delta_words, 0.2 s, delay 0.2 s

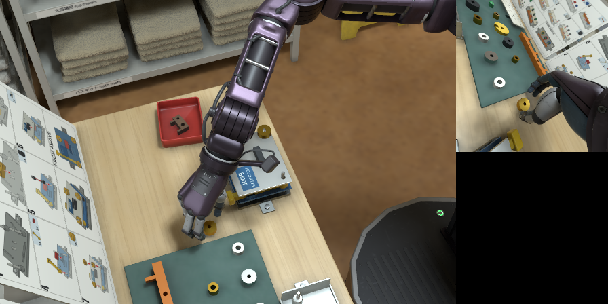R -66 1042 600, 0 100 0, -62 0 -79, 38, tips 12 14 104, 20 65 105, 5 65 105, -8 34 55, -18 33 50. Base. Camera 1923, -2 81 58, 100 3 0

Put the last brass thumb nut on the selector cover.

R down 17 tipaway 0 open 1t500500500i500500500m500501500l500500499
